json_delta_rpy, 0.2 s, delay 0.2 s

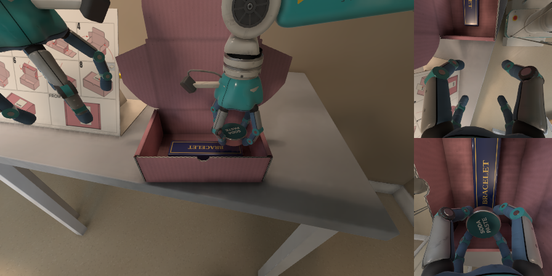R 432 -69 871, 0 0 -100, 68 -74 0, 52, tips 0 -32 123, 33 0 123, 0 33 123, -32 0 123. L 382 182 985, 14 1 -99, -70 -70 -11, 87, tips 0 50 123, 50 0 123, 0 -50 123, -50 0 123. Base. Head -2 42. Camera 161 -3 1100, 75 -3 -66, -4 -100 0

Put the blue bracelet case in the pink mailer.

{"right": {"position": {"x": -0.3, "y": 0.0, "z": -8.3}, "rotation": {"roll": 0.2, "pitch": 0.1, "yaw": 0.0}, "grip": 0.29, "thumb": {"thumb_x": 0.0, "thumb_y": -8.6, "thumb_z": 2.5}, "index": {"index_x": 12.9, "index_y": 0.5, "index_z": 4.2}, "middle": {"middle_x": -3.0, "middle_y": 12.0, "middle_z": 4.0}, "ring": {"ring_x": -10.6, "ring_y": 0.5, "ring_z": 3.1}}}
